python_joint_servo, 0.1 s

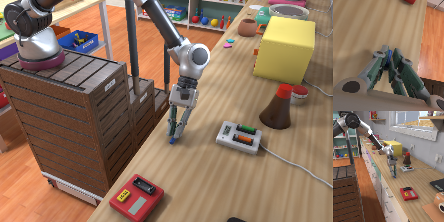R joints -96 55 89 -48 52 132, 385 590 814, 59 0 -81, 0 -100 0, 12. Camera 960 822 1398, -71 -32 -63, -42 91 0
arm.servo_j([-1.670, 0.954, 1.548, -0.836, 0.905, 2.295])
arm.gripper.move(0.012)

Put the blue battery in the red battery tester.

arm.servo_j([-1.642, 0.894, 1.567, -0.771, 0.866, 2.098])
arm.gripper.move(0.000)
